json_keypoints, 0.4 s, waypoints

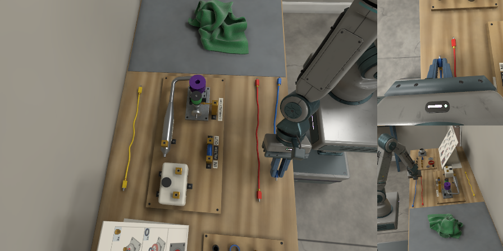R 325 328 37, 4 57 -82, 100 1 6, 12. Camera 528 467 759, 8 -35 -93, -100 -7 -6
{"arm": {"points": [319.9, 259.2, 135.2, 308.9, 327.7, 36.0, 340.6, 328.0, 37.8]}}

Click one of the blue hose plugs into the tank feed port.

{"arm": {"points": [384.0, 315.1, 184.2, 397.5, 353.5, 70.9, 416.2, 357.9, 76.4]}}
